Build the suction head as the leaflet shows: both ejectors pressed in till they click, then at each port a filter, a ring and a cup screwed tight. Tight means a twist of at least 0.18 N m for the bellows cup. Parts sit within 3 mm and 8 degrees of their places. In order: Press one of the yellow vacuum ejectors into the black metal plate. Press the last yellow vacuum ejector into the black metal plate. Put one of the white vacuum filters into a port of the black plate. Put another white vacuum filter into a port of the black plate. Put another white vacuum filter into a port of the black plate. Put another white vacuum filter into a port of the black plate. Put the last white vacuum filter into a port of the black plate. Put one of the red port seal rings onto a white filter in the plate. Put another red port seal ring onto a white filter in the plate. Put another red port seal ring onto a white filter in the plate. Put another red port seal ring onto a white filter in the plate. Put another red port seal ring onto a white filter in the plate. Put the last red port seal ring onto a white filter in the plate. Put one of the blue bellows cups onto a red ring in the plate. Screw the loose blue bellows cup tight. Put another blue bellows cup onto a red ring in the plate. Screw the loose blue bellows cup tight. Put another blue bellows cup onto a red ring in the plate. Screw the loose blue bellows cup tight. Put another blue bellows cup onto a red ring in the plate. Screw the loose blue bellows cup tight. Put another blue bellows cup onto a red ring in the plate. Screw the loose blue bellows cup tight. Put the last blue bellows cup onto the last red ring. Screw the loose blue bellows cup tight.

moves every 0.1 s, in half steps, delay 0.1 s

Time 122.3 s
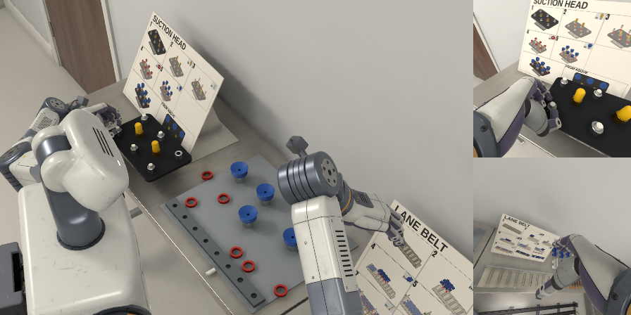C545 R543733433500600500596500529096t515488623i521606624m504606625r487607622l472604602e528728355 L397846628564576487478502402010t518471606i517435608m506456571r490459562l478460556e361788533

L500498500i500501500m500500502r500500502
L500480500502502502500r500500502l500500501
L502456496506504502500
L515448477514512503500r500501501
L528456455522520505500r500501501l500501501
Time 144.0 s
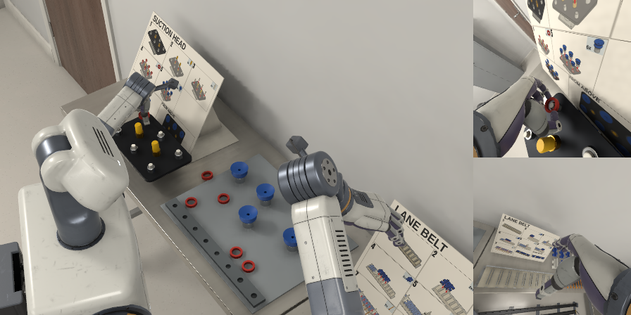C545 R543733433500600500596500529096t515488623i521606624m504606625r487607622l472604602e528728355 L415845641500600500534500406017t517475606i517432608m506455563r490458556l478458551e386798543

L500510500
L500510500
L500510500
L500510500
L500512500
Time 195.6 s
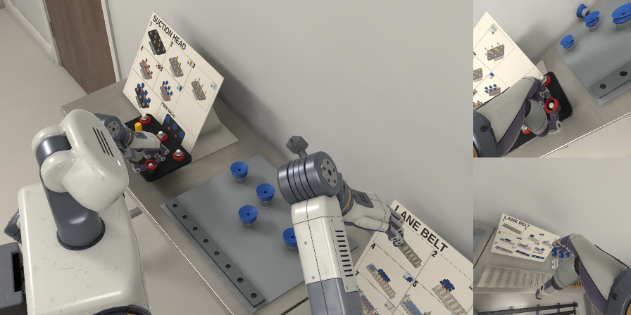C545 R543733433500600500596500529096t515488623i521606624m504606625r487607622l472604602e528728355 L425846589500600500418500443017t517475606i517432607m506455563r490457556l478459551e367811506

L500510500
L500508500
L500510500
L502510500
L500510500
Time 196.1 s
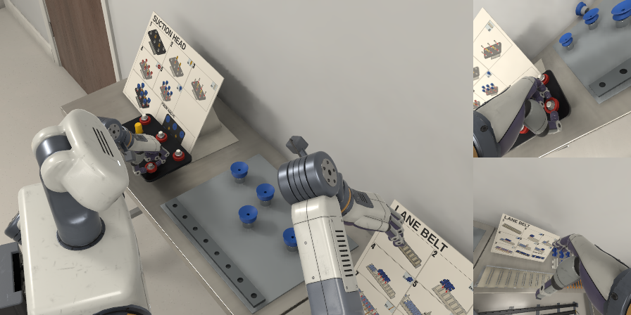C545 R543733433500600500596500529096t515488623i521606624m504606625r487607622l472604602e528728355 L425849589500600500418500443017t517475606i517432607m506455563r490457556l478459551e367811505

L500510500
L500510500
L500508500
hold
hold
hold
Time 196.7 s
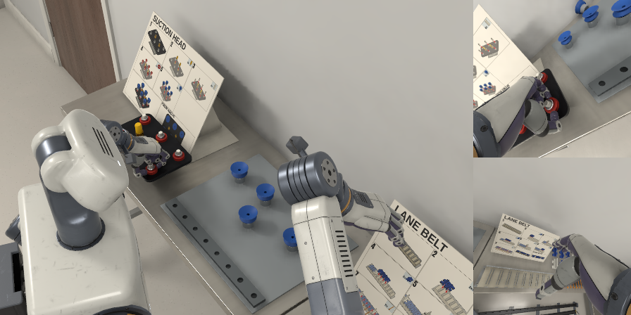C545 R543733432500600500596500529096t515488623i521606624m504606625r487607622l472604602e528728355 L425850589500600500418500443017t517475606i517432607m506455563r490457556l478459551e368812505

Lt500497499i500504499
L500502500t500499500i500501500
Lt500502500i500498500
Lt500504500i500496500
Lt499505500i499496500
hold
Lt499503500i499497500
Lt500502500
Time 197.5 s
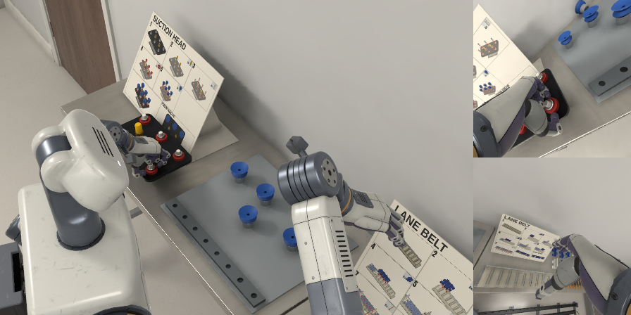C545 R543733432500600500596500529096t515488623i521606624m504606625r487607622l472604602e528728355 L425851588500600500418500443024t516480606i517428607m506455563r490457556l478459551e368812505

hold
Li500498501
L500490500
L500466500m500501508r500503507l501502506
L500436502t500499500i500502500m500501511r500503510l501502508
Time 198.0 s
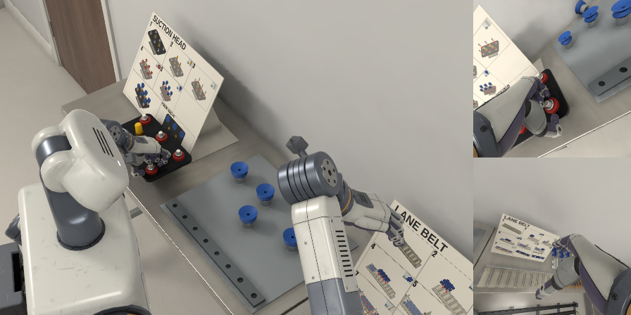C545 R543733433500600500596500529096t515488623i521606624m504606625r487607622l472604602e528728355 L425848588500600500418500443026t516482606i517425608m506456564r490457557l478459552e367811505

L500412502t500496500i500505499m500501507r500502507l501501505
L500410500t500500501i500501500m500500505r500500505l500500504
L500422498i500499500
L500450500t500501500
L500476500
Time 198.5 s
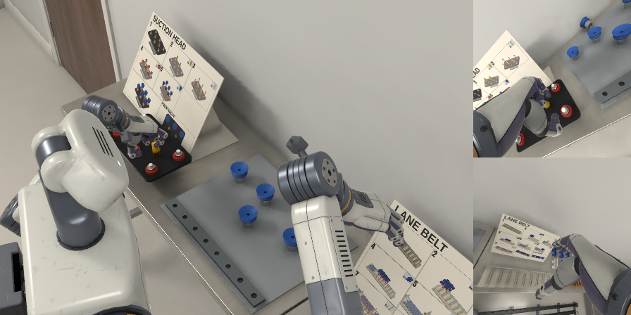C545 R543733433500600500596500529096t515488623i521606624m504606625r487607622l472604602e528728355 L425828589500600501418500443024t516481607i517426607m506457574r490459566l479461560e363806511

L500494500
hold
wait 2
Lt501502503i500497505m500500503
Lt502509512i501488514m499498518
Lt500519517i503475516m498478541
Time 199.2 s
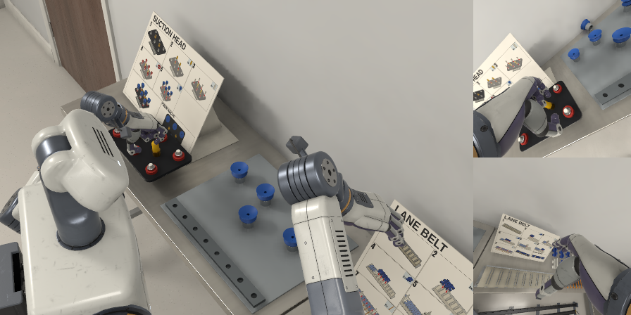C545 R543733433500600500596500529096t515488623i521606624m504606625r487607622l472604602e528728355 L425828588500600500418500443028t517483610i516422614m506457579r490459566l479460560e363806511

Lt499525514i504472510m499453547
Lt499523505i506481503m501441532
Lt499514500i505493501m502455512
Lt499506499m501479501
Lm500493499
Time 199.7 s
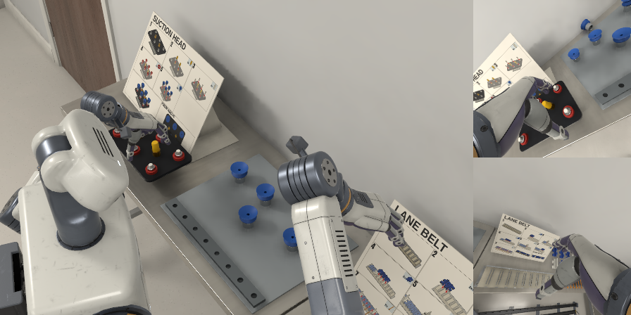C545 R543733433500600500596500529096t515488623i521606624m504606625r487607622l472604602e528728355 L425828589500600500418500443096t516511623i523393624m506397626r490459566l479460560e363806512

L504500500t499492501i500504501m500503499
L522502497502508500500t499489501i500512500m500511499
L546504494502516500500t500487501i500511500m500512500
L572508492504526498500t500488500m500512500
L590510491506534498500t500488500i500509499m500512500
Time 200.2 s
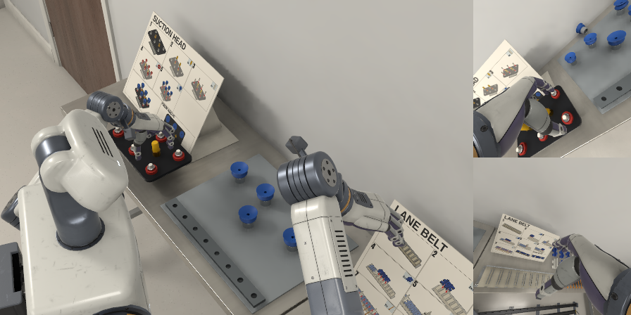C545 R543733432500600500596500529096t515488623i521606624m504606625r487607622l472604602e528728355 L431828588500600501414501450078t515500625i523408626m506406625r490459566l479460560e364806513

L600510489506538500500t500498500i500502500m500502500
L601510487506538500500t500493500i500506500m500504500r500500498l500500499e543504548
L601510487506538498500t500501500i500501500m500501500r500501500l500501500
L601508487508538498500t500495500i500504500m500504500l500500499
L599508487508536498500t500498500i500504500m500503500r500500501l501500500
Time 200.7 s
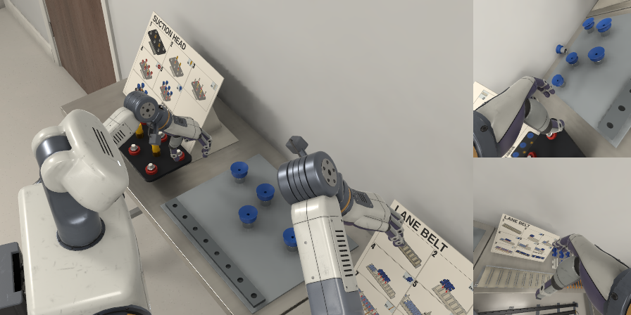C545 R543733433500600500596500529096t515488623i521606624m504606625r487607622l472604602e528728355 L460831585503600507401504485062t515491625i523414625m506414625r490460566l478461559e376806528

L599510487506536498500t500497500i500502500m500501500
L600510489506536498500t500499500i500502500m500503500
L600508489506538498500t500497500i500502500
L602508489506538498500t500500499i500501500
L602510489506538498500t500501500
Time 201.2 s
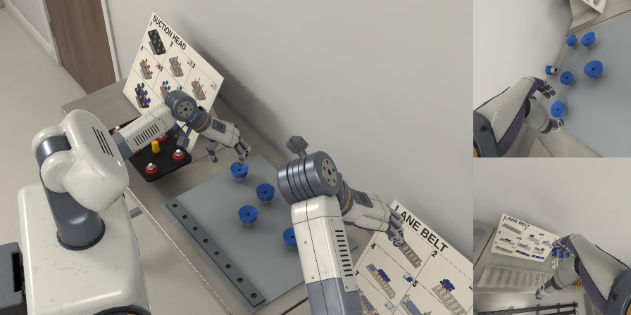C545 R543733433500600500596500529096t515488623i521606624m504606625r487607622l472604602e528728355 L486834582507599511402505518054t515487624i523418625m506418625r490460566l479461559e392803541

L600510489508536498500
L599510487508536498500t500501500e593496523
L599510487506538498500e603496515
L599512487506538498500
L600514489506538498500
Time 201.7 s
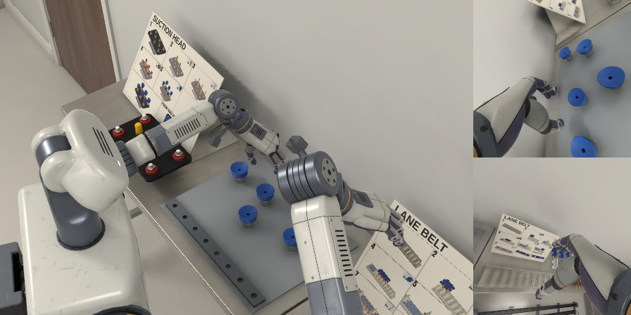C545 R543733433500600500596500529096t515488623i521606624m504606625r487607622l472604602e528728355 L509836579511598513412504547056t515489624i523418625m506418625r490460566l479461559e412801547

L599518487506538500500
L596526489508536498500
L590534489508534498500
L566538491506528498500
L542538494504520500500
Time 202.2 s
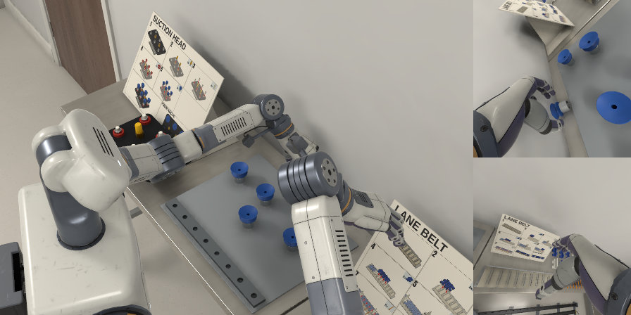C545 R543733433500600500596500529096t515488623i521606624m504606625r487607622l472604602e528728355 L534843576517598514431501573056t515489624i523418625m506418625r490460566l479461559e441796546

L518528499502510500500
hold
hold
L498500500
hold
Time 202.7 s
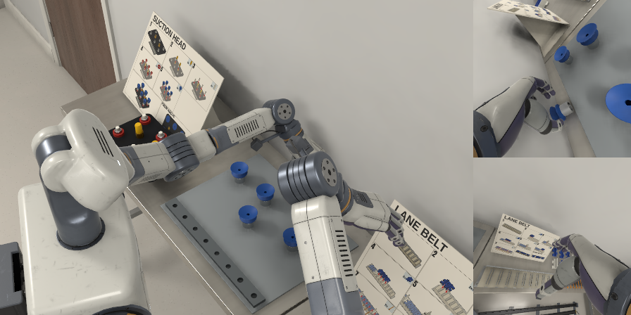C545 R543733433500600500596500529096t515488623i521606624m504606625r487607622l472604602e528728355 L537847576518597514436500577056t515489624i523418625m506418625r490460566l479461559e450793544

L500508500
L498522500502500500500
L498534500
L498538500
L500538500500498500500t500489500i500511500m500511500
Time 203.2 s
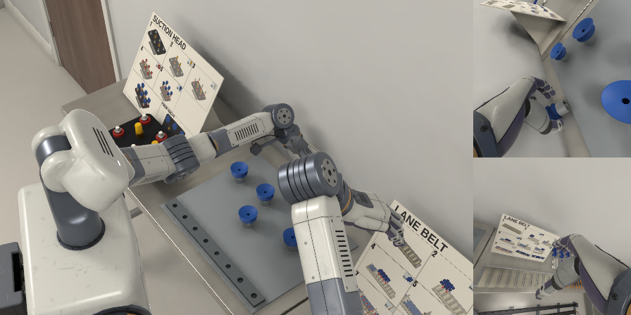C545 R543733433500600500596500529096t515488623i521606624m504606625r487607622l472604602e528728355 L537852576518597515436500577056t515489624i523418625m506418625r490460566l479461559e451794543

L500536500t500488500i500512500m500512500
L500526500t500488500i500512500m500512500
L500514500t500490500i500507500m500505500
Lt500492500i500505500m500505500
Lt500498500i500505500m500505500
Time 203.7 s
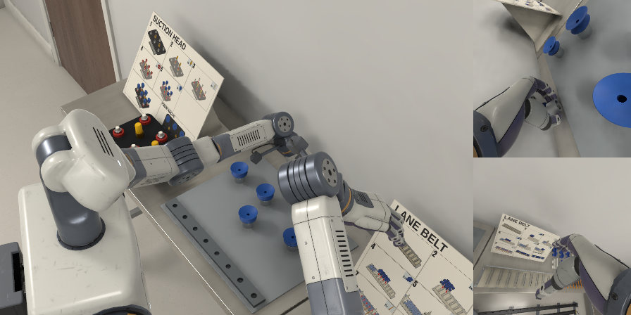C545 R543733433500600500596500529096t515488623i521606624m504606625r487607622l472604602e528728355 L537859576518597515436500577029t515475625i523431626m506431626r490460566l479461559e453794542

Lt500498499i500503499m500503499r500500499
Lt501491497i500505498m500505497r500500497l500500498
Lt502483495i499506498m500507497
Lm500506498r500500497l500500497
Lt501484496i499508499m500508498r500500497
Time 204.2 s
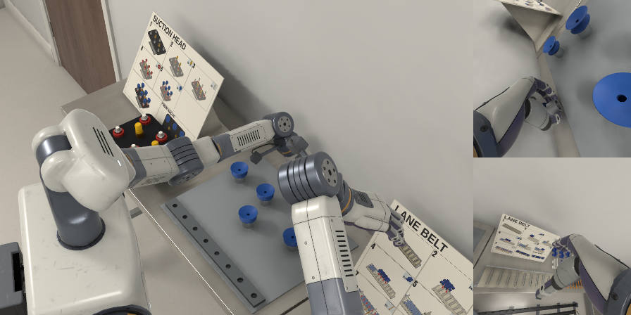C545 R543733433500600500596500529096t515488623i521606624m504606625r487607622l472604602e528728355 L537859576518597515436500577027t516474624i523433625m506433625r490460563l479461557e453794542

Li499508498l501500498
L500486500i499509498r500500497l500499498
L502462500r500500497l500499498
L492442502504498498500
L474432501512494495500i499508498r499499497l500499498
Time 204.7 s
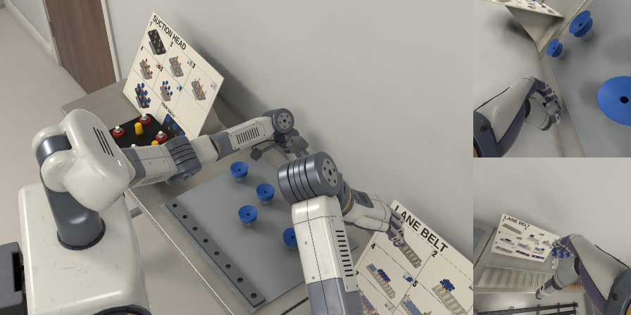C545 R543733433500600500596500529096t515488623i521606624m504606625r487607622l472604602e528728355 L537852576518597516435499576026t515474624i523433625m506433625r491460559l479460554e450795543

L450438503518488493500
L426454502523484489500
L410472503527482487500r500499499l500499498
L404482503531482486500
L406486503531482486500
